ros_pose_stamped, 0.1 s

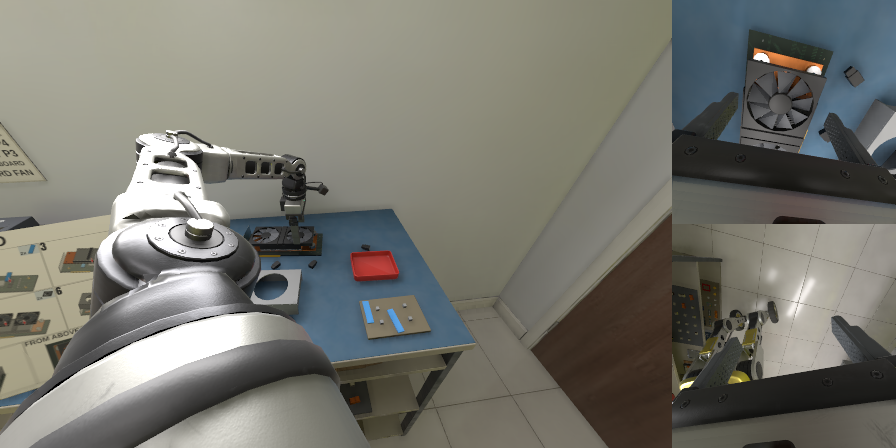R 280 -356 1143, 0 0 -100, 0 -100 0, 110. L 302 630 922, 0 0 -100, -53 -85 0, 106. Base. Head 57 36. Camera 87 74 1359, 44 68 -58, 84 -54 0
right_pose: {position: {x: 0.2798, y: -0.3560, z: 1.1427}, orientation: {x: -1.000, y: 0.000, z: 0.000, w: 0.000}}
right_gripper: {position: 0.1100}
left_pose: {position: {x: 0.3018, y: 0.6296, z: 0.9222}, orientation: {x: 0.960, y: -0.278, z: -0.001, w: 0.001}}
left_gripper: {position: 0.1060}
base: {forward: 0.0000, left: 0.0000, turn_left: 0.000}
head: {pan: 1.000, tilt: 0.620}

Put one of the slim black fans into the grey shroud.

right_pose: {position: {x: 0.2798, y: -0.3559, z: 1.1427}, orientation: {x: -1.000, y: 0.000, z: 0.000, w: 0.000}}
left_pose: {position: {x: 0.3027, y: 0.6341, z: 0.9075}, orientation: {x: 0.961, y: -0.278, z: -0.002, w: 0.001}}
base: {forward: -0.0001, left: 0.0000, turn_left: 0.000}
head: {pan: 0.997, tilt: 0.620}
